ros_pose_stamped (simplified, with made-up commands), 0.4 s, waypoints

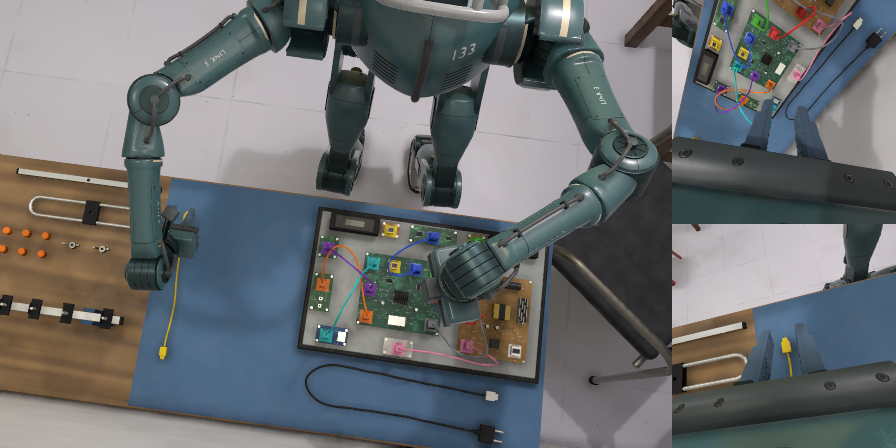R 407 -429 87, -69 0 -72, 1 100 0, 27. L 533 72 333, 8 -6 -100, 94 33 6, 26. Base. Camera 666 -87 1420, -21 -2 -98, -14 99 1
right_pose: {position: {x: 0.4073, y: -0.4291, z: 0.0869}, orientation: {x: -0.005, y: -0.928, z: -0.001, w: 0.372}}
right_gripper: {position: 0.0268}
left_pose: {position: {x: 0.5325, y: 0.0717, z: 0.3329}, orientation: {x: 0.581, y: 0.812, z: 0.001, w: 0.050}}
left_gripper: {position: 0.0258}
base: {forward: 0.0000, left: 0.0000, turn_left: 0.000}

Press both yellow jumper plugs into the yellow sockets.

right_pose: {position: {x: 0.4084, y: -0.4387, z: 0.0669}, orientation: {x: -0.006, y: -0.922, z: 0.004, w: 0.388}}
left_pose: {position: {x: 0.5325, y: 0.0715, z: 0.3325}, orientation: {x: 0.581, y: 0.813, z: 0.001, w: 0.049}}
base: {forward: -0.0001, left: 0.0000, turn_left: 0.000}
